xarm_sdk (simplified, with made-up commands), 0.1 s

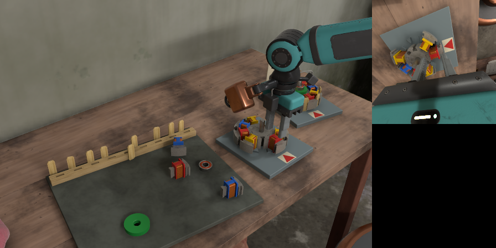R 392 -345 82, 0 0 -100, -33 95 0, 37. Camera 855 439 710, -22 -79 -57, -96 26 0
arm.set_servo_cartesian([391.7, -344.6, 82.2, 179.9, 0.0, -161.0])
arm.set_gripper_position(285)

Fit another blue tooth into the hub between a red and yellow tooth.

arm.set_servo_cartesian([417.1, -349.8, 117.1, 179.9, -0.1, -166.5])
